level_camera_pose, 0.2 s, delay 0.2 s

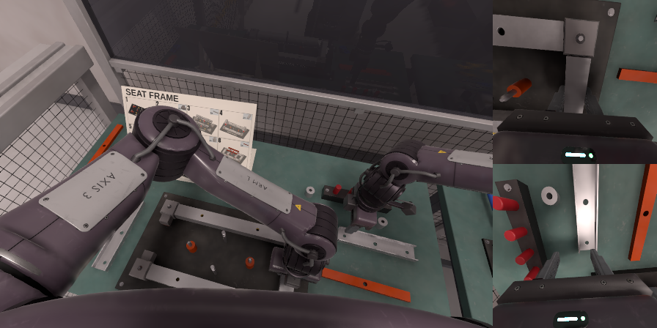R 302 671 259, 0 100 0, -27 0 -96, 60. L 110 683 116, 0 100 0, 97 0 -26, 35. Base. Head 3 56. Camera 713, 0 83 56, 100 0 0
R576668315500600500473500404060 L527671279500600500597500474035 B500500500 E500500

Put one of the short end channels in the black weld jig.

R575668315500600500473500404060 L527671279500600500597500474000
